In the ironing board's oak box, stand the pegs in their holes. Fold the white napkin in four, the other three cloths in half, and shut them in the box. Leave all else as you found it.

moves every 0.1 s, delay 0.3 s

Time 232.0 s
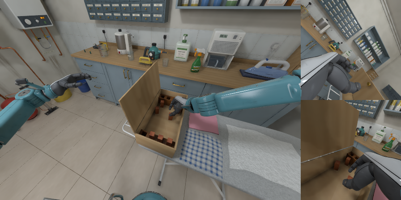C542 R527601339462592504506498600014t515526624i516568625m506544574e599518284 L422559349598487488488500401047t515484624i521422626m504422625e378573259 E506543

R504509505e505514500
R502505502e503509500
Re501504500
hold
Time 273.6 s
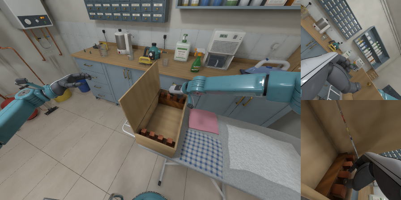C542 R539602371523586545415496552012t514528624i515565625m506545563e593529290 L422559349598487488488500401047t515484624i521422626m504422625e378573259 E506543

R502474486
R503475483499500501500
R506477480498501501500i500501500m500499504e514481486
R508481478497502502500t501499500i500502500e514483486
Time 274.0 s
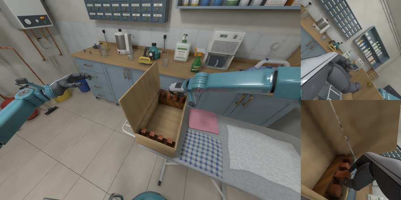C542 R539595369523586545415496552012t514528624i515565625m506545563e595525288 L422559349598487488488500401047t515484624i521422626m504422625e378573259 E506543

R509486476494504504500m500499508e515486485
R510491474491506506500
R511492473490507507500m500500503
R512494472490507508500m500500502
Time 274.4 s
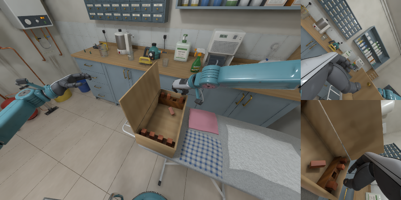C542 R541585359522588542416495554012t515528624i515566625m506544566e603517281 L422559349598487488488500401047t515484624i521422626m504422625e379574260 E506543

R513494472489508508500m500500502
R513495472489508508500
R512495473489508508500m500500502
R512495473489508508500m500500502e517499479
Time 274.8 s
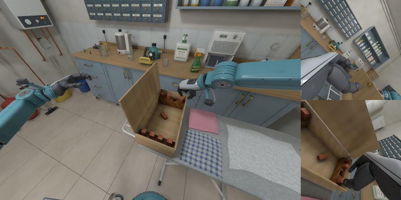C542 R546582347516595527422495563013t515527624i515567625m506543571e611516274 L422559349598487488488500401047t515484624i521422626m504422625e379574260 E506543

R512495473489507508500e515498479
R511496475490506507500e515503480
R508497481493505505500e511503485
R506498488495504503500
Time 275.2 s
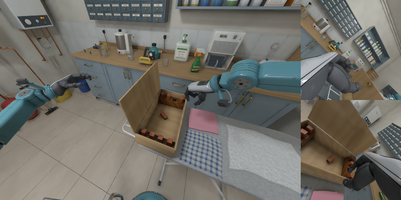C542 R551580335506599510431497572012t515527624i515567625m506543574e618515265 L422559349598487488488500401047t515484624i521422626m504422625e378574259 E506543

R503499495
hold
hold
R500500500
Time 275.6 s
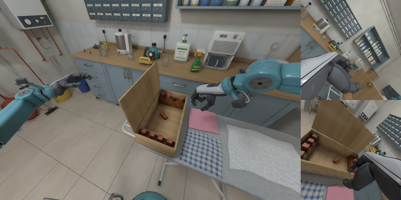C542 R554579327500600501436499577013t515527624i515567625m506543574e622516260 L422559349598487488488500401047t515484624i521422626m504422625e378574259 E506543

R499500500
R498500501499502500500t500504499i500496499m500500499
R497501502497505499500t500499500i500501500m500501500
R494502505495509498500t500498501
R491503507494512497500
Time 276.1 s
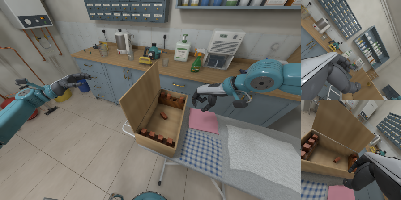C542 R554579327500600500436500577012t515527624i515567625m506543574e621516260 L422559349598487488488500401047t515484624i521422626m504422625e378574259 E506543

R489503507494514497500
R489503507494515497500t500499500
R489504507495516498500
R489504507497516498500e481490515
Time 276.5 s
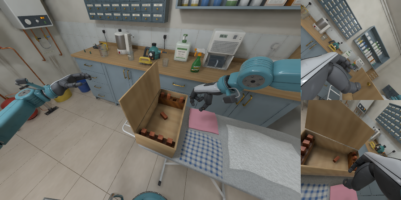C542 R551580329502600493448508585015t515526624i516567625m507544574e616512267 L422559349598487488488500401047t515484624i521422626m504422625e378574259 E506543

R490504507498517498500e480489514
R490503507499517499500e480490513
R490503506500517499500e483493511
R490503505501517500500e484495510
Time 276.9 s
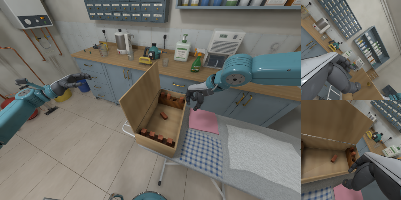C542 R547581331503599486467514593015t515525624i516568625m507544574e609509272 L422559349598487488488500401047t515484624i521422626m504422625e378573259 E506543

R491503506502517501500
R491503506503517501500
R491503505504517502500
R491503504505516502500
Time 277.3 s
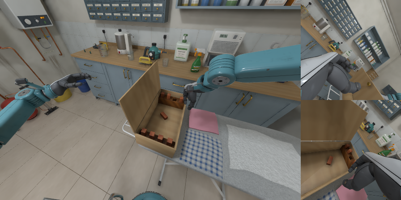C542 R542582334500599485494515599015t515525624i516568625m507544574e600505278 L422558349598487488488500401047t515484624i521422626m504422625e378573259 E506543

R491503504505516503500
R491503504506516504500
R492503504506516504500
R492503503507515505500e490500506
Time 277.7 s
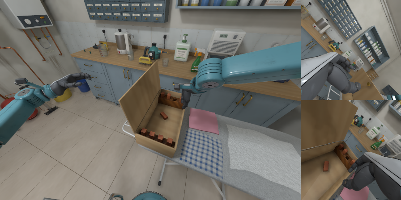C542 R539584336495599491515510598015t515525624i516568625m507544574e596505281 L422558349598487488488500401047t515484624i521422626m504422625e378573259 E506543

R492502503507515506500e490501506
R493503503507514506500e491503506
R493503503507514506500
R493503503508514507500
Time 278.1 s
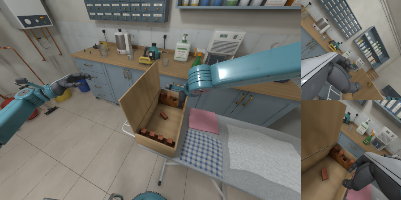C542 R534585338487599503539502592015t515525624i516568625m507544574e590506284 L422559349598487488488500401047t515484624i521422626m504422625e378573259 E506543

R493503503508514507500
R493503503508514507500
R493503503508513508500e494514508
R493503503508513509500e499520508
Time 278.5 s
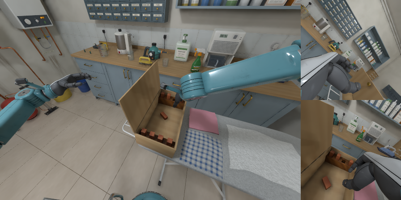C542 R532586340480597516555498583015t515525624i516568625m507544574e588508286 L422559349598487488488500401047t515484624i521422626m504422625e378573259 E506543

R494504502508513509500e501524508
R494504502508512508500e499526508 Le500500501
R494505502508511508500e499526507
R494509502507510507500e497529507
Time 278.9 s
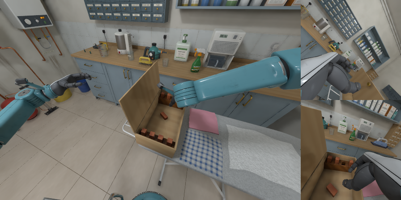C542 R528587342473590533573497568015t515525624i516568625m507544574e586516290 L422559349598487488488500401047t515484624i521422626m504422625e378573259 E506543

R495515501504507505500e497532506
R496520500503504503500e499532504
R497524498e500533502
R497526498e498531501
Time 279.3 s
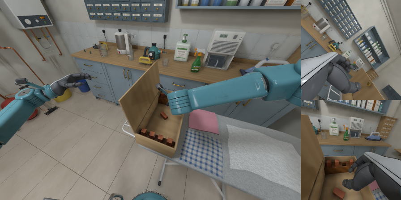C542 R526589343470584545582499557015t515525624i516568625m507544574e585525293 L422559349598487488488500401047t515484624i521422626m504422625e378573259 E506543

R498528498e499532499
R498528498e499531498
R498527498e500531496
R498525498e499530495
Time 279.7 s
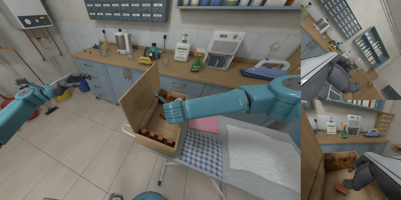C542 R524599343469582549584499554015t515525624i516568625m507544574e584539294 L422559349598487488488500401047t515484624i521422626m504422625e378573259 E506543

R499518498e500523495
R499512499e500515497
R500506499e500508498
hold
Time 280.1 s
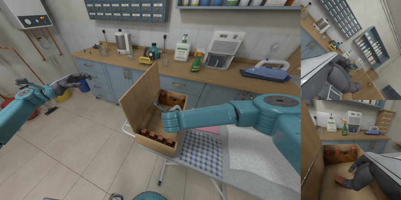C542 R523611342469582549584499554015t515525624i516568625m507544574e584554292 L422559349598487488488500401047t515484624i521422626m504422625e378573259 E506543

hold
hold
R500501501
R500502501e500507498
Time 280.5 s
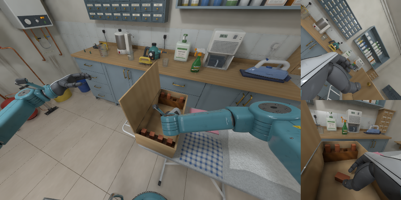C542 R523613342469582549584499554015t515525624i516568625m507544574e584556291 L422559349598487488488500401047t515484624i521422626m504422625e378573259 E506543

R500505500e501512496
R500507500e500512496
R499508500e499511497
R499508500e499512496
R499508500e499512496
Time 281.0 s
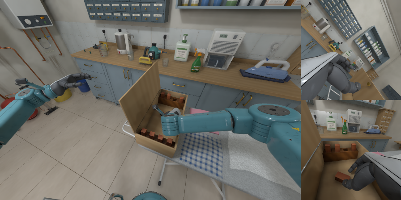C542 R523614342469582549584499554015t515525624i516568625m507544574e584558291 L422559349598487488488500401047t515484624i521422626m504422625e378573259 E506543

R500507501e499511496
R500506500e500510496
R500504500e500508496
hold
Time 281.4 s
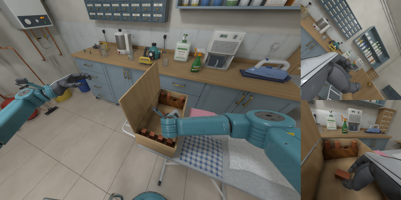C542 R523618342469582549584499554015t515525624i516568625m507544574e584564289 L422559349598487488488500401047t515484624i521422626m504422625e378573259 E506543

hold
hold
Rt500505500i500496500
hold
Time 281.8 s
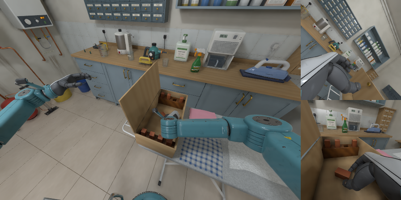C542 R523620342469582549584499554015t515525624i516568625m507544574e584567288 L422559349598487488488500401047t515484624i521422626m504422625e378573259 E506543

R500500500t500505500
Rt500505500i500496500
Rt500501500i500499500
Rt500505499i500495499m500500499
Rt501508497i501491497m500500497
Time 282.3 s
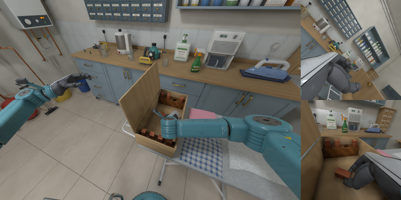C542 R523620342469582549584499554010t515529625i516565625m507544574e584566288 L422559349598487488488500401047t515484624i521422626m504422625e378573259 E506543

Rt501510497
Rt501511497i502489497m500500497
Rm500500497
Rm500500497
Rm500500497
hold
R500498500i501490497m500500497
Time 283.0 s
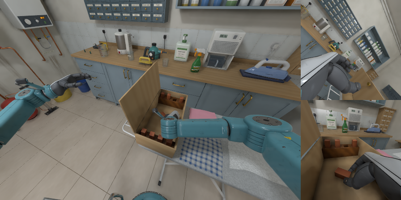C542 R523620342469582549584499554008t515531624i516563625m507544570e584566288 L422559349598487488488500401047t515484624i521422626m504422625e378573259 E506543

R500494501
R501488502m500500497
R501481502
R501476503m500501498
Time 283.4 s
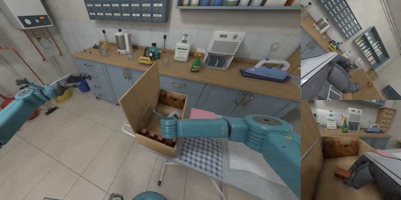C542 R523619342469582549584499554008t515531624i516563625m507544566e584566288 L422559349598487488488500401047t515484624i521422626m504422625e378573259 E506543

R501473503
R501473504e503484505
R502476504500499499500
R502481504499495496500
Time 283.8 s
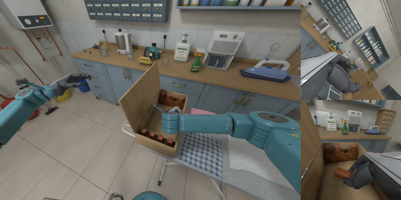C542 R523611343469582549584499554008t515531624i515563625m507545564e585563288 L422559349598487488488500401047t515484624i521422626m504422625e378573259 E506543

R502488504499491493500
R502493505499488492500
R503496505499487491500
R503497505499486490500
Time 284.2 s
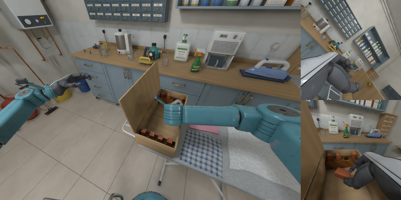C542 R524601345471584546580495560008t515531624i515563625m507545563e588556290 L422559349598487488488500401047t515484624i521422626m504422625e378573259 E506543

R503498505500486490500e507486500
R503498505500486490500
R502498504500486489500
R502498504500486489500
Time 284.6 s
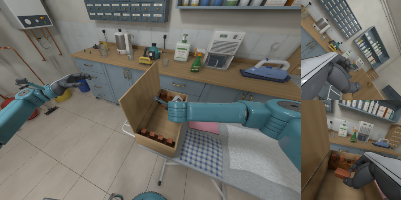C542 R525600347474588540565486574008t515531624i515563625m507545563e591551290 L422559349598487488488500401047t515484624i521422626m504422625e378573259 E506543

R502498505500487489500
R503498505500487489500
R502498504500487489500
R502498504501487489500
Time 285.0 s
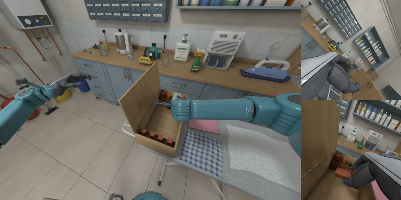C542 R526599348481592535546476586008t515531624i515563625m507545563e593546290 L422559349598487488488500401047t515484624i521422626m504422625e378573259 E506543

R502498504501487489500e504488499
R502497504501487489500e502486500
R502498504501487489500
R502499504501487488500
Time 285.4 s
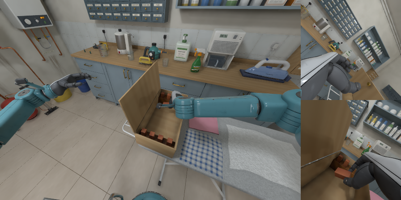C542 R528598350489594533527470592008t515531624i515563625m507545563e594544289 L422559349598487488488500401047t515484624i521422626m504422625e378573259 E506543

R502498504502487488500
R502498504502487488500
R502498503502488489500
R502498503502488489500
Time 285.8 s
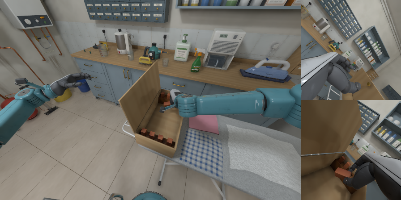C542 R529597352499594534503466594008t515531624i515563625m507545563e595539289 L422558349598487488488500401047t515484624i521422626m504422625e378573259 E506543

R502498503502488488500e499488500
R502499504502488488500
R501498504503488488500
R502499503503488488500
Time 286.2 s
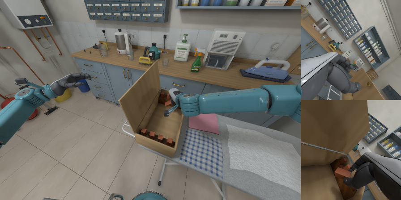C542 R530597353508592537480465591008t515531624i515563625m507545563e596535289 L422558349598487488488500401047t515484624i521422626m504422625e378573259 E506543

R502499503503488488500
R502499503503488487500
R502499503503488487500
R502499503503488488500e497489500
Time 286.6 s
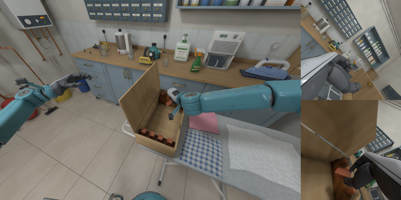C542 R531596355518588544458467584008t515531624i515563625m507545563e595531289 L422559349598487488488500401047t515484624i521422626m504422625e378573259 E506543

R502498503504488488500
R502499502504489488500
R502500502504489488500
R502500503504489488500
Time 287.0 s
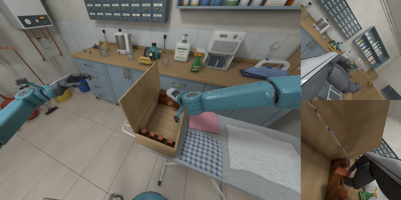C542 R532595357526581553436473572008t515531624i515563625m507545563e595527289 L422559349598487488488500401047t515484624i521422626m504422625e378573259 E506543

R502499503504488487500e501498499
R502499503504488487500
R503499503504489488500e504501498
R503499503505489488500e505505498
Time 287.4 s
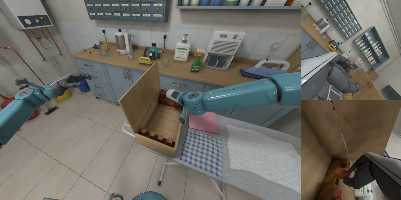C542 R533595358530573561422481560008t515531624i515563625m507545563e594525288 L422559349598487488488500401047t515484624i521422626m504422625e378573259 E506543

R504500504505489488500
R505501507504491490500
R506502513502494493500
R507504517501497496500
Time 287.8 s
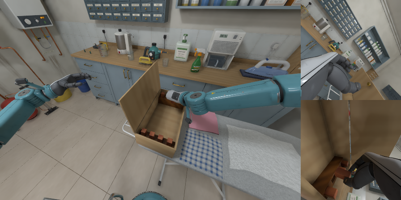C542 R535594360531562572410495543008t515531624i515563625m507545563e596525287 L422559349598487488488500401047t515484624i521422626m504422625e378573259 E506543

R507506519
R506507516
R504505511
R502504505
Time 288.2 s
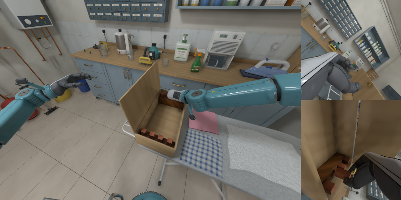C542 R537595366531558576407500538008t515531624i515563625m507545563e596525288 L422559349598487488488500401047t515484624i521422626m504422625e378573259 E506543

hold
Rt500510497
hold
hold
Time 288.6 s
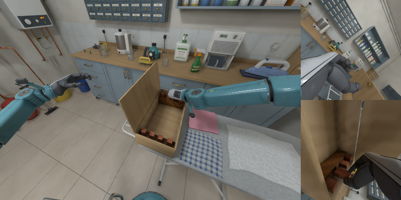C542 R539597370531558576407500538008t515531624i515563625m507545563e595528289 L422559349598487488488500401047t515484624i521422626m504422625e378573259 E506543

R500502501501499499500
R500504502501499498500
R500504502
R499504501
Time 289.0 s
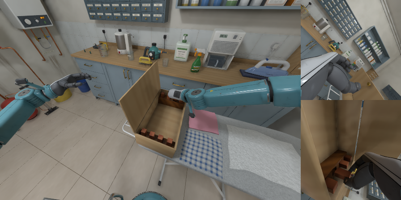C542 R539597370531557576407500538008t515531624i515563625m507545563e595528289 L422559349598487488488500401047t515484624i521422626m504422625e378573259 E506543

R500504500
R500504500
R501504501
R500504500
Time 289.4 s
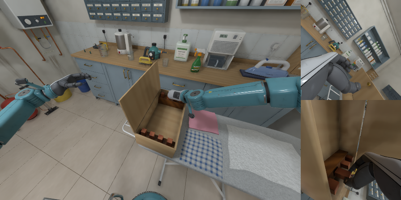C542 R538599371531557576407501537008t515531624i515563625m507545563e594529289 L422559349598487488488500401047t515484624i521422626m504422625e378573259 E506543

R500504500
R500504500
R500503500
R500502500
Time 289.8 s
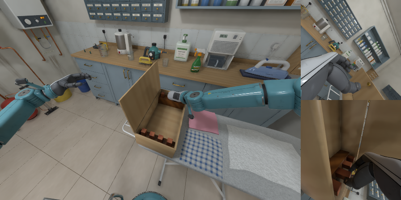C542 R539601371531557576407501537008t515531624i515563625m507545563e594531289 L422559349598487488488500401047t515484624i521422626m504422625e378573259 E506543

hold
hold
hold
Rt501505499i501495499
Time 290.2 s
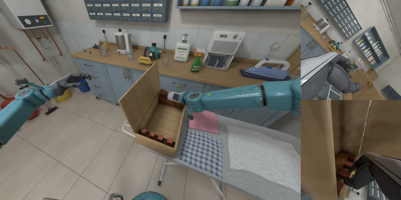C542 R539602371531556576407501537008t515531624i515563625m507545563e594532290 L422559349598487488488500401047t515484624i521422626m504422625e378573259 E506543

Rt500499500i500499500
Ri500501500
Rt500499500i500502500
Rt500498500i500502500
Ri500502500
hold
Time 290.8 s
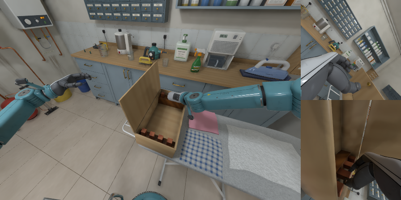C542 R539602371531557576407501537011t515529624i515564625m507545563e594532290 L422559349598487488488500401047t515484624i521422626m504422625e378573259 E506543

Rt500499500m500499504
Rm500500506
Rm500500506
Rm500500503
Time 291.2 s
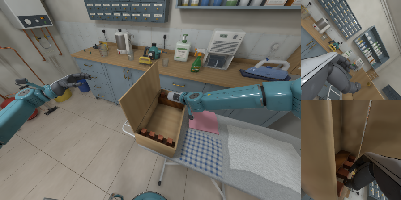C542 R539602371531557576407501537013t515527624i515566625m507545563e594532290 L422559349598487488488500401047t515484624i521422626m504422625e378573259 E506543

Rt501499500m499500502
Rm499500502
R499498500 L503499499500501501500
R499494499m500500502 L507497497501503502500
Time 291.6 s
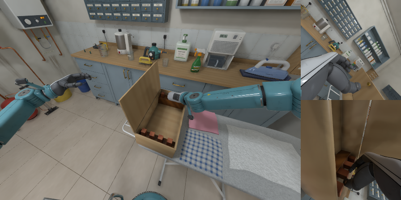C542 R539602371531557576407501537014t515527624i516567625m506545570e594532290 L422559349598487488488500401047t515484624i521422626m504422625e378573259 E506543

R499487497m500500502 L514493494501506504500t500501500i500499500m500499500e503502506
R500479495 L523489491502510507500e506502510
R501474493500501500500m500500502 L530486489502512510500t500502500i500498500m500498500e504496513
R501473491500502501500 L533485488503513511500e502490515
R503477489499503503500m500499501e510486491 L532486487503513511500t500502500i500498500m500498500e501487515
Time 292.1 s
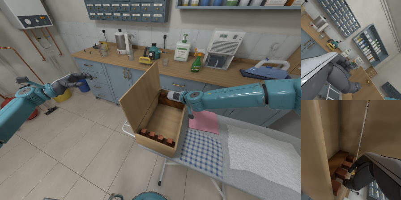C542 R538598370531556576407501537014t515526624i516567625m506544572e595528289 L426557347598492481481501402048t515484624i521422626m504422625e380574262 E506543

R505483489497505506500m500499501 L530487486503513512500m500498500
R507490488496508509500 L528488485503512514500t500503500i500498500m500498500
R509493488496510511500 L525490485503510514500m500498500
R509494487496510512500 L522492485503509514500t500503500i500498500m500498500
